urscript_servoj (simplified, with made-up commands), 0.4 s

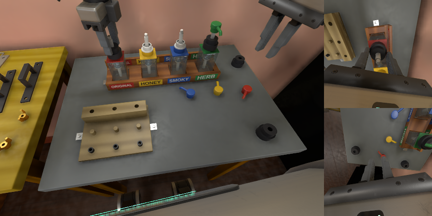R joints 103 71 -80 119 105 -107 -57, 350 -300 1012, 0 0 -100, 95 30 0, 19. L joints 98 13 -93 66 98 -92 -60, 530 53 949, 0 0 -100, 92 -40 0, 43. Torso joints 349. Base. Head -11 56. Camera 110 -14 1209, 55 -11 -83, -20 -98 0
right: servoj([1.7900, 1.2468, -1.3903, 2.0808, 1.8281, -1.8698, -1.0003])
right: rq_move(211)
left: servoj([1.7136, 0.2331, -1.6218, 1.1588, 1.7083, -1.6073, -1.0559])
left: rq_move(154)
set_torso([0.349])
set_base([0.000, 0.000, 0.0000])
set_head([-0.1991, 0.9791])

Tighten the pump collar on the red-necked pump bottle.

left: servoj([1.7130, 0.2332, -1.6209, 1.1586, 1.7076, -1.6078, -1.0539])
left: rq_move(184)
set_base([0.000, 0.000, 0.0002])
